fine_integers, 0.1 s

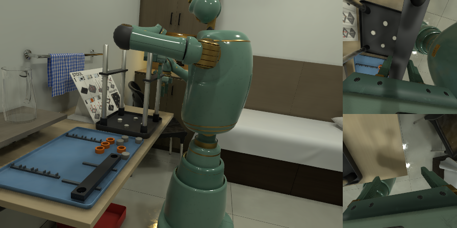R 330 -347 899, 0 0 -100, 0 -100 0, 110. L 319 23 1062, 0 0 -100, -100 1 0, 41. Base. Camera 24 1171 1231, 15 -94 -29, -98 -19 11
33035,-34723,89917,-31393,-20,-7,11000,31945,2250,106223,-22056,22353,1,4101,0,0,0

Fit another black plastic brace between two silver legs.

33037,-34715,89905,-31390,-20,-5,11000,31987,2237,106085,-22052,22355,-18,5801,4,-11,-1
